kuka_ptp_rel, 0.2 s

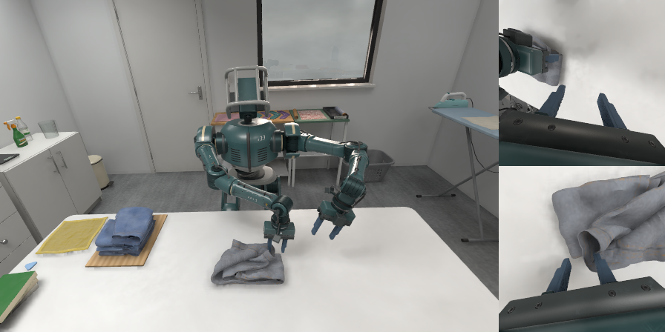R joints 85 -15 -93 43 86 -90 -121, 508 99 64, -2 -10 -100, 0 -100 10, 42. L joints 97 50 -94 76 113 -83 25, 541 264 168, -1 -35 -93, 0 94 -35, 61. Torso joints 294. Base. Camera 1217 28 803, -89 -2 -46, -1 100 -4

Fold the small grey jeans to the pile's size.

R: PTP_REL {A1 -0.19, A2 -0.19, A3 0.86, A4 -0.29, A5 0.14, A6 1.24, A7 -0.15}
R: GRIP(49.7)
L: PTP_REL {A1 1.17, A2 0.47, A3 -1.68, A4 -0.90, A5 1.44, A6 0.11, A7 -1.58}
